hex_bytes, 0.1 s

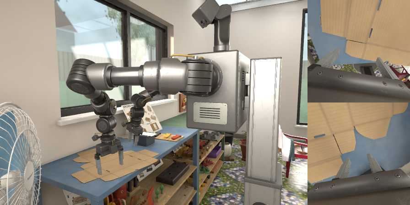R -144 390 1325, -17 97 17, -70 -24 67, 50. L -207 393 933, 5 100 5, 69 -7 72, 110. Base. Camera 447, 0 10 100, 100 1 0

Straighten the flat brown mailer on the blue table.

80180B8598008008008A88217F8859800800800000800800800
